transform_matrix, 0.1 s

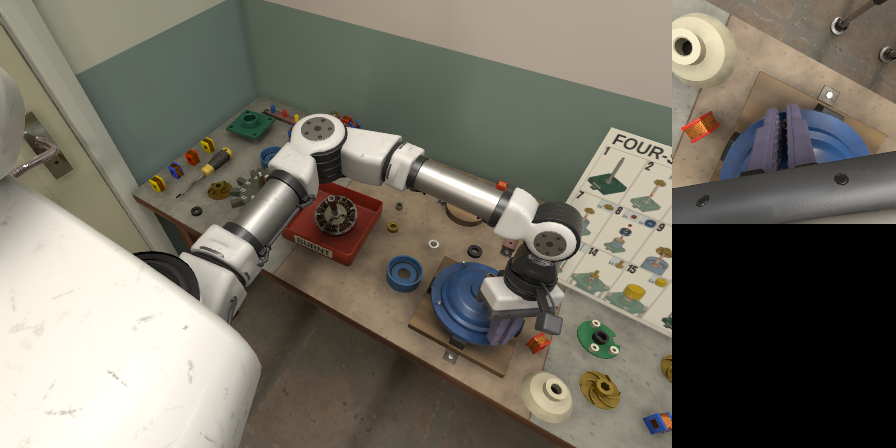R 563 -361 880, -26 -6 -96, -62 77 12, 7. Base. Camera 199 -266 1499, 54 34 -77, 53 -85 -1
matrix: -0.735 -0.624 -0.263 0.563 -0.633 0.772 -0.062 -0.361 0.242 0.121 -0.963 0.880; gripper: 0.007
base: 0.000 0.000 0.000

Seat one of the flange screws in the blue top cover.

matrix: -0.735 -0.624 -0.263 0.563 -0.633 0.772 -0.062 -0.361 0.242 0.121 -0.963 0.878; gripper: 0.005
